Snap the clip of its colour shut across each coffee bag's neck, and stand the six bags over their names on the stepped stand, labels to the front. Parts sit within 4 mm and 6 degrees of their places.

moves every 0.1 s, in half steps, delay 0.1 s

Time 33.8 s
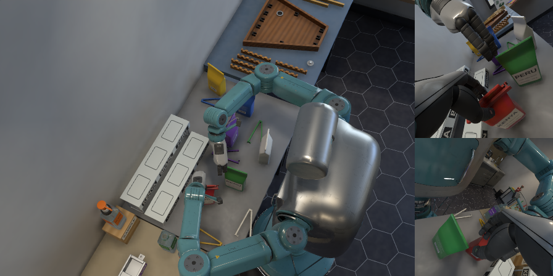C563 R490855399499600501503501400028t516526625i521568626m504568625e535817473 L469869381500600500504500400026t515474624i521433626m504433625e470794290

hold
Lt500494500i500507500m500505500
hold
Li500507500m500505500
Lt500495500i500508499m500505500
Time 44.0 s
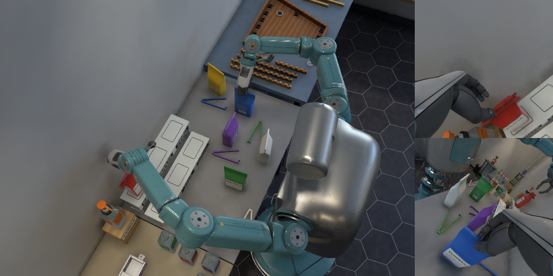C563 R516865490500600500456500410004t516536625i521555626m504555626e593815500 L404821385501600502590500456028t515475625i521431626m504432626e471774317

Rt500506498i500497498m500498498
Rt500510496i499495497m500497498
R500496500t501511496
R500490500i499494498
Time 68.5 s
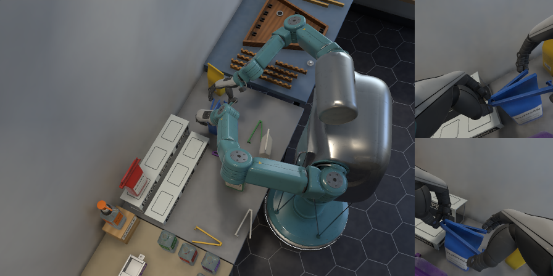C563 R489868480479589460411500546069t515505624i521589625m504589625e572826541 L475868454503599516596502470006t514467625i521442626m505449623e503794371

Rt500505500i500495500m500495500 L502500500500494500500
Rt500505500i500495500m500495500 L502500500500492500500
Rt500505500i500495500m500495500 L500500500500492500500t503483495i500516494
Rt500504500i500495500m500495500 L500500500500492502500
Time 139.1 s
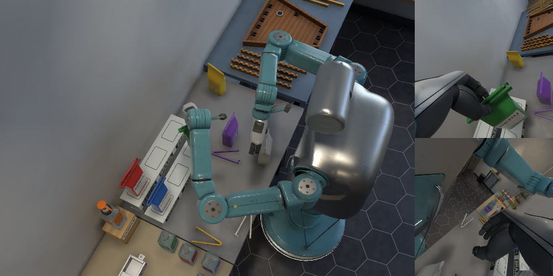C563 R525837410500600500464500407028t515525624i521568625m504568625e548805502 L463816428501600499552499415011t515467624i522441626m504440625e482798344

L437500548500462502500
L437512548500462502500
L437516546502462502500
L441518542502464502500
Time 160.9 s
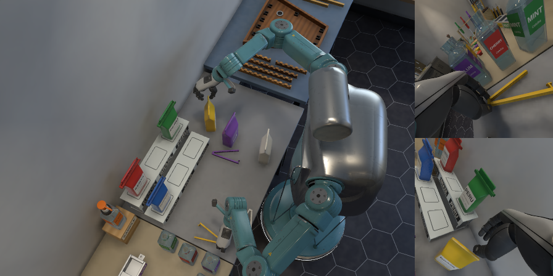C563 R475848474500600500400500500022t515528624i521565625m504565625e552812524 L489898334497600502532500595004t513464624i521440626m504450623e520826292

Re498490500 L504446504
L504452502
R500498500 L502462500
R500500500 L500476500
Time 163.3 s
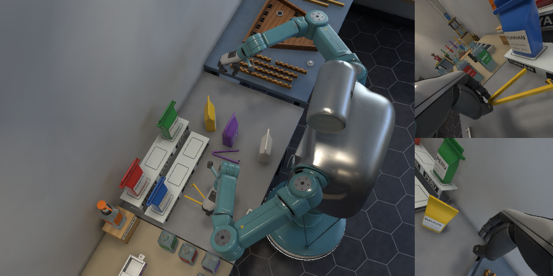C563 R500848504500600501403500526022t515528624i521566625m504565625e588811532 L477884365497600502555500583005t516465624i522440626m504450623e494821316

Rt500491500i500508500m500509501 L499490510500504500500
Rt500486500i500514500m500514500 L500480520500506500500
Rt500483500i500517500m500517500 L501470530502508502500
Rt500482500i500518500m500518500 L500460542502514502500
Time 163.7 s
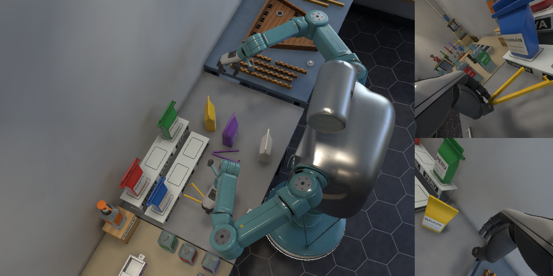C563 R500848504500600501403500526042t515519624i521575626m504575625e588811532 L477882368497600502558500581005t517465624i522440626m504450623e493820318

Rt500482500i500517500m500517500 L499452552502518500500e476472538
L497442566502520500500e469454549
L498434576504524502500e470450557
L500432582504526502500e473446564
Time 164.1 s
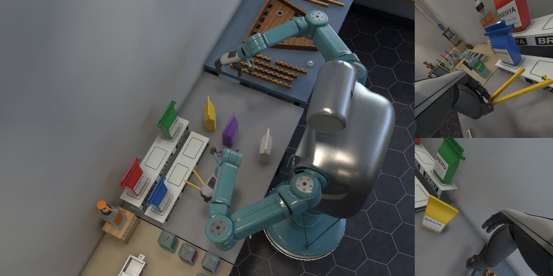C563 R500848504500600501403500526080t515499625i521594626m504594625e588811532 L477871380496600505568499573005t517465624i522440626m504450623e487813327

L499432584504528500500e478430562
L499436588504528500500t503486495e483416567
L499440590504528502500e491412567
R496500498498498502500 L498444594504530500500e501408568
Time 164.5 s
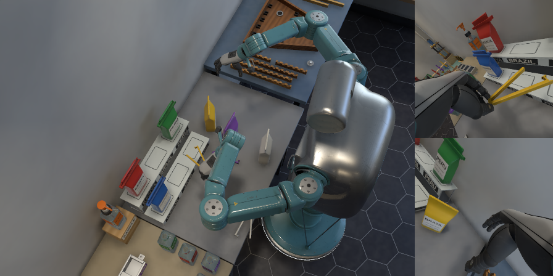C563 R500848504500600501403500526082t515498624i521595626m504595625e587811532 L477857398497600508581498558005t517465624i522440626m504450623e484797341

R489500493494496501500 L498450596506532501500e506426563
R479502486490492503500 L498462600506532501500e506456563
R468502479483490504500 L498476602506534501500e504480561
R457502469478486504500 L496492598506532501500
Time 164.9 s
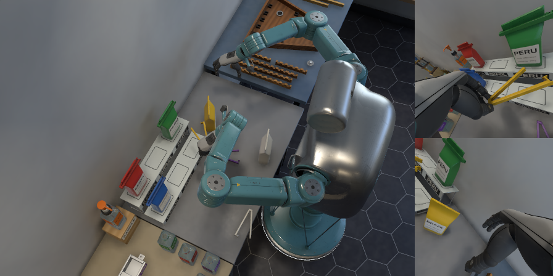C563 R497848501498600495402500522082t515498624i521595626m504595625e586812531 L476848419498599511592497539005t516465624i522441626m504450623e485786355

R447504464474482503500 L497506592506530501500
R442504460471480505500 L497518588506530501500
R440504460469480505500 L497522588506528501500
R444504462472482503500 L498522578506526501500
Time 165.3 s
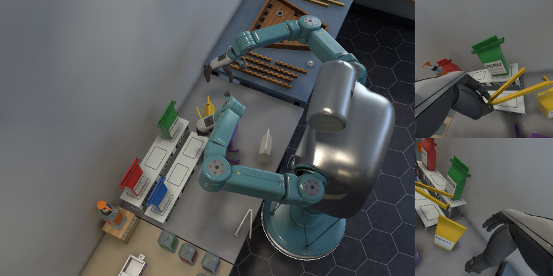C563 R486849493498597476400500510082t515498624i521595626m504595625e577816527 L476849438501599515598497517005t516465624i522441626m504450623e485789367

R451506467474484501500 L499522564504522498500
R462512474480488502500 L499526544504516498500
R472520481486492501500 L499528528504508500500
R485522488492496501500 L499526514502504500500
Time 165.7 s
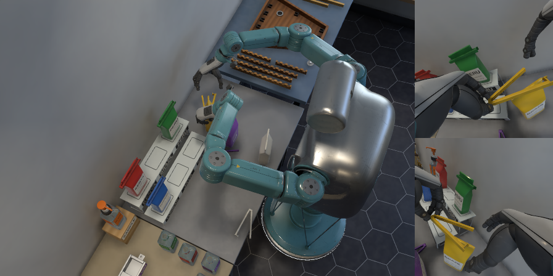C563 R477851486501592460400500499082t515498624i521595626m504595625e570820521 L476854450504599517600496503005t516465624i522441626m504450623e486793373

R494520495 L499518506
L500510500
R500506500
hold
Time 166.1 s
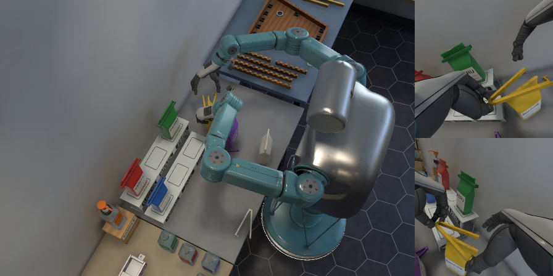C563 R475854485501591458400500498082t515498624i521595626m504595625e569822521 L476858452504598517600496502005t516465624i522441626m504450623e486795373

hold
hold
Rt500502500m500499500 L500502500500500502500
Rt500507501i500496501m500498500 L500502498500498504500
Rt500502500i500499500m500499500 L502504498499498506500
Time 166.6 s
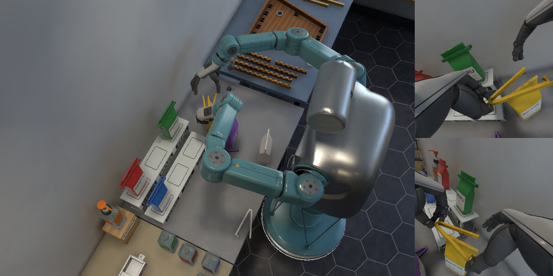C563 R475854485501591458400500498081t515499624i521595626m504595625e569822521 L476858451503598517600496502005t516465624i522441626m504450623e486795373

Rt500507501i500496500m500497500 L504506498497496508500
Rt500498499i500501499m501500500 L504510498497496510500
L502514498497496508500
R502504500498498500500i500502500m500501500 L500520498499498506500
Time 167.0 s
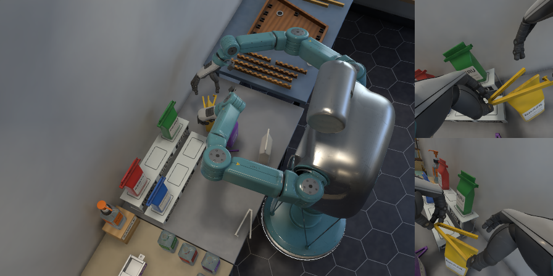C563 R475854485501591458400500498075t515503625i521592626m504593625e569822521 L476859451497599516600502505005t516465624i522441626m504450623e486796376

R502508500t500498500 L502528498
R504518502496500500500 L502532500
R504524502496500500500 L500530502t502486495
R504530502 L499522506500498500500
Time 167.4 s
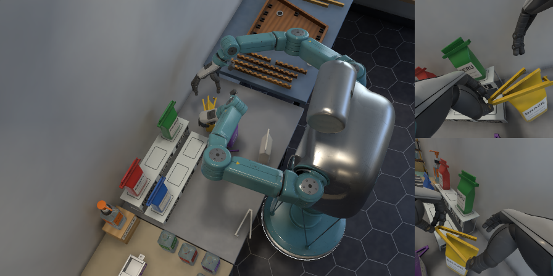C563 R476856485501590456400500497079t515500624i521594626m504593625e570824521 L476865451495599515600504505005t516465624i522441626m504450623e486799377

R500530500498500500500 L501516512500496500500
R500532500 L502508518500494500500
R500532500e502508498 L502504522500494500500
R500532500 L502500520500494500500
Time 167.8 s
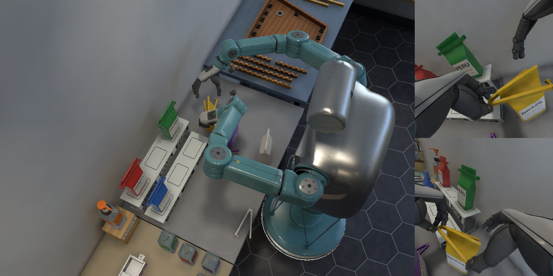C563 R476863486501589455400500497079t515500624i521594626m504593625e571827520 L476868454495599515600504509005t515465624i522441626m504450623e488801381

R500528500 L501500514
R502522500 L499500508
R500514500
hold
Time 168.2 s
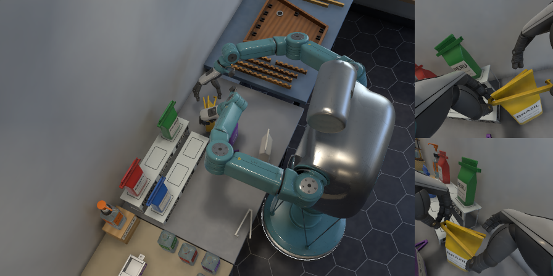C563 R476868486501589455400500497079t515500624i521594626m504593625e571828520 L476868456495599515599504511005t515465624i522441626m504450623e488802383

R500502500
hold
hold
Rt500505500i500496500m500495500 Lt505486496i498515494
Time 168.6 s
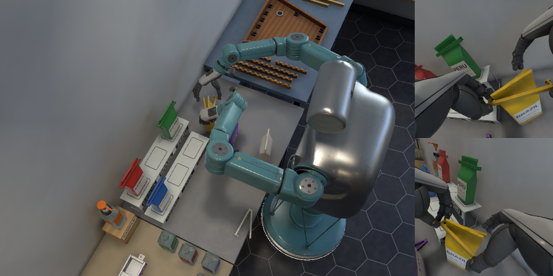C563 R476868486501589455400500497079t515500624i521594626m504593625e571828520 L476868456495599515599504511005t515465624i522441626m504450623e488802383

L500500500500498500500
R500500502500502500500m500495500 L500500500500496500500
Rt500504500i500496500m500495500 L502500500500496500500
Rt500504500i500496500m500495500 L500500500500494500500
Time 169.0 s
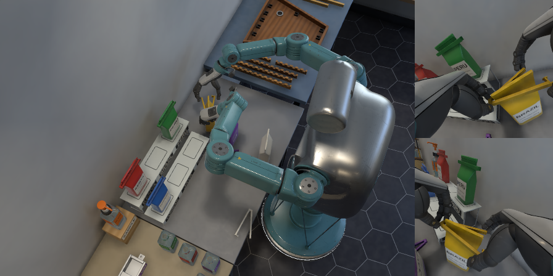C563 R476868486501589455400500498069t515505624i521590626m504588625e571828520 L477868456494599515599504512005t516466624i522441626m504450623e489802384

Rt500504500m500495500 L500500500500494500500
Rt500504500i500496500m500495500 L500500500500492500500
Rt500504500i500496500m500495500 L502500500500492500500
Rt500504500i500496500m500495500 L502500500500490500500
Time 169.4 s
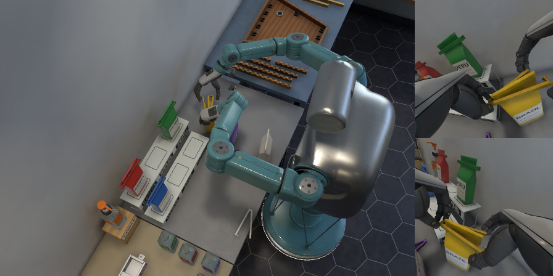C563 R476868486501589455400500498059t515509624i521585626m504582625e571828520 L477868456494599515598504518005t516466624i522441626m504450623e489803385

Rt500504500i500496500m500495500 L502500500502488500500
Rt500504500i500495500m500495500 L502500500502488500500
Rt500504500m500495500 L500500500500488500500
Rt500504500i500495500m500495500 L500500500500488498500e505496511
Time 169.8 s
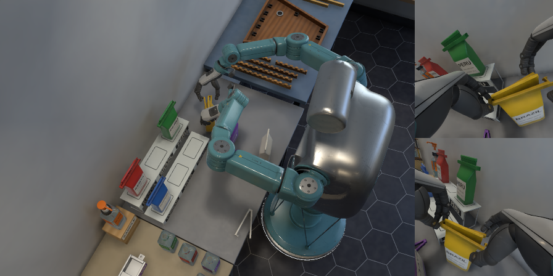C563 R476868486501589455400500498049t515514624i521579626m504576625e571828520 L477868456492599515597504526005t516466624i522441626m504450623e490803387

Rt500504500i500495500m500495500 L502500500500490498500
R500500500t500504500i500494500m500495500 L500500500500492500500
Rt500504500i500494500m500495500 L500500500500492500500
Rt500504500i500494500m500495500 L500500500500494500500
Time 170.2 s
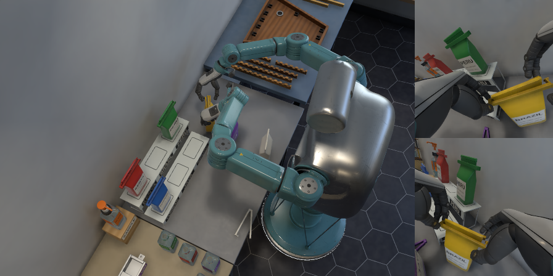C563 R476868486501589455400500498038t515518624i521573626m504570625e571829520 L477868456492599514595503532005t516466624i522441626m504450623e491803389

Rt500505500i500494500m500495500 L500500500500496500500
Rt500505500i500494500m500494500
Rt500505500i500494500m500494500 L500500500500498500500
Rt500505500i500494500m500494500
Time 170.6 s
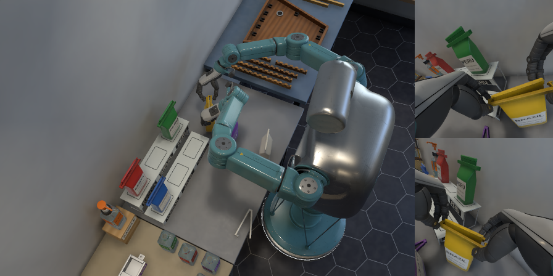C563 R476868486501589455400500498027t515523625i521566626m504564626e571829520 L477868456492599514594503534005t515466624i522441626m504450623e491803389

Rt500505500i500494500m500494500
Rt500505500i500494500m500500499
Rt500500499i500494500
Rt500502499i500498499m500497499
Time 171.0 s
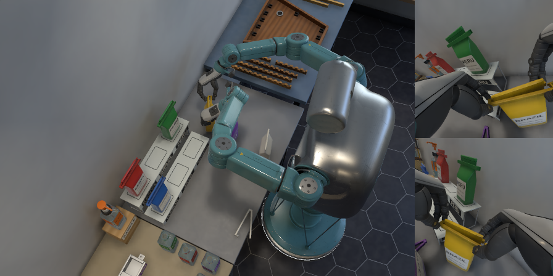C563 R476868486501589455400500498020t515527625i521560626m504562625e571829520 L477868456492599514594503534005t515465624i522441626m504450623e491803389

Rt501511497i500492497m500493499
Rt502526492i499485493m500489497
Rt504538484i499477489m501487494
Rt505539482i498475488m501486493
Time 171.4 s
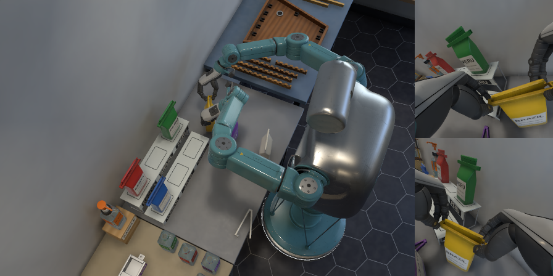C563 R476869486501589455400500498014t515530624i520558625m504558625e571829520 L477868456492599514594503534005t515465624i522441626m504450623e491803389

Rt505538482m501486493
Rt505535483i501475488m501486493
hold
hold
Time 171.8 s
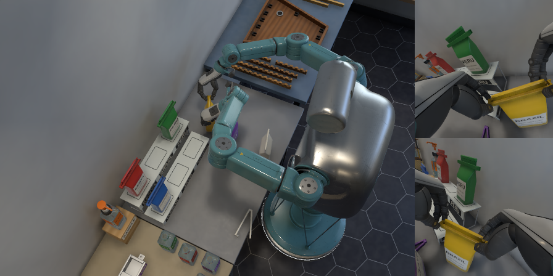C563 R476868486501589455400500498010t515532623i520557625m505557625e571829520 L477868456492599514594503534005t515465624i522441626m504450623e491803389

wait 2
Rt503524491i500484493m499491496 Lt503490497i498510497
Rt500506498i500496498m500498499 L500500500500498500500t501498499i500502499
Rt500499500i500501500m500501500 Lt500501500i500499500m500499500
Rt500499500i500501500m501501500 L502500500500500500500t500502500i501499500m500498500
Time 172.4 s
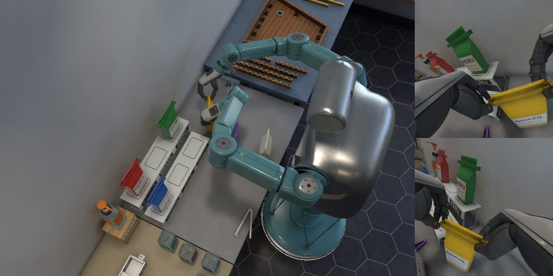C563 R476869486501589455400500498012t515531624i520558625m505558625e571829520 L477868456492599514594503535006t515466624i522440626m504450623e491803389

Rt500499500i500502500m500502500 Lt501502500i500498500m500497500
Rt500498500i500502500m500502500 L500500500t501503500i500498500m500497500
R500492502t500494500i500508500m500508500 Lt501506500i500494499m500490501
R500480504i500508500m499508500 Li499494499m500487501
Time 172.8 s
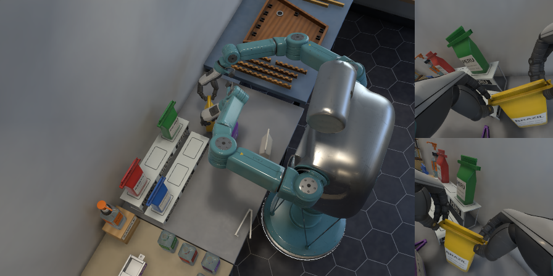C563 R476868486501589455400500498016t515529624i520560625m506560625e571828520 L477868456492599514594503535012t515469624i522438626m504447623e491803389

R499462508t500497500i501507500 L500500504500502500500i499496500m500489502
R501450512 L499500510498506500500t500501500i499499500m500493501
R506448521 L500500518496510498500
R513456529 L499502526494514497500
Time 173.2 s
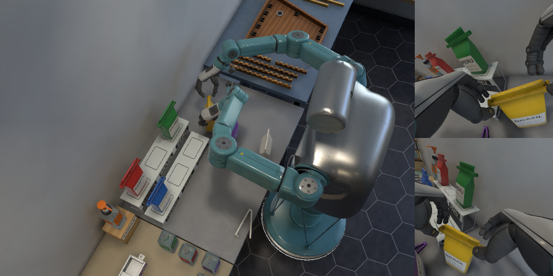C563 R476860488501589455400500498028t515525624i521568625m505568625e571825521 L477868458492599513595503532025t515473624i521433626m504434625e492803390

R521474546 L498502536492520495500
R530488561 L499502544490524495500
R531496566 L499502546488526497500
R528500557e526492517 L499502546488526497500e521518530
